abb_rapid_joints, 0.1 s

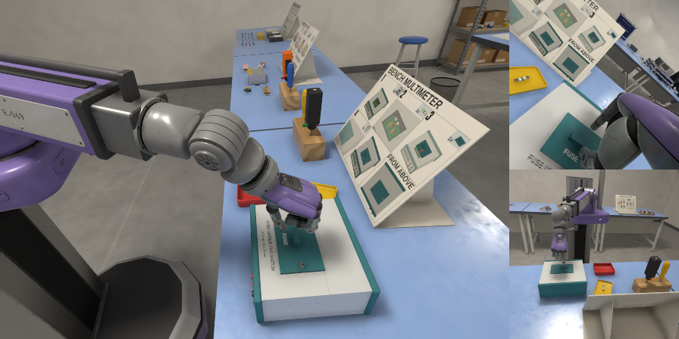R joints 33 84 47 17 -51 -29, 605 -288 140, 0 0 -100, 98 -19 0, 14, tips 15 24 122, 15 71 123, 6 36 87, -8 31 78, -19 32 71. Torso joints 653. Camera 485 -587 517, 13 78 -61, 97 -22 -7
MoveAbsJ [32.5,84.4,47.1,16.9,-50.7,-28.6], vmax, fine, tool0;
g_MoveTo 14.4;
Set_thumb [15.1,24.3,121.9];
Set_index [15.1,71.0,123.2];
Set_middle [6.4,36.5,86.8];
Set_ring [-8.4,31.2,78.1];
Set_little [-18.7,31.9,70.6];
Set_torso [652.7];

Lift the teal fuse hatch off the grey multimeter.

MoveAbsJ [32.6,84.3,47.9,16.7,-50.6,-28.7], vmax, fine, tool0;
g_MoveTo 14.6;
Set_thumb [15.4,24.4,122.3];
Set_index [15.6,70.7,123.5];
Set_middle [5.7,36.2,86.9];
Set_little [-18.3,32.0,70.8];
